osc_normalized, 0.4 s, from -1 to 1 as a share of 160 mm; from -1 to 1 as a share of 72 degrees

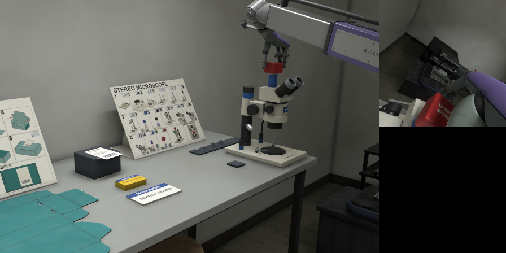R 657 -446 369, -1 0 -100, -41 -91 0, 81, tips 15 0 122, 24 95 122, 7 95 123, -9 32 78, -18 32 70. Base. Camera 62 1126 530, 51 -83 -24, -85 -53 3

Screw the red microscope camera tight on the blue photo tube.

[-0.001, -0.004, -0.001, 0.003, -0.002, 0.595, -0.73, 0.000, 0.000, 0.000, 0.000, 0.000, 0.000, 0.000, 0.000, 0.000, 0.000, 0.000, 0.000, 0.000, 0.000, 0.000, 0.000, 0.000, 0.000]
